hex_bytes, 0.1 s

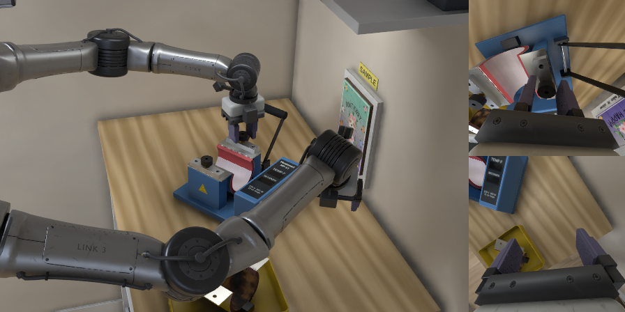R 199 768 1003, 8 88 47, 98 0 -17, 94. L 35 853 1371, 0 100 0, 90 0 44, 37. Camera 1003, 1 56 83, 100 -2 0

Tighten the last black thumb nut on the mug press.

8008008008008008000038008008007FF7FF694FFF
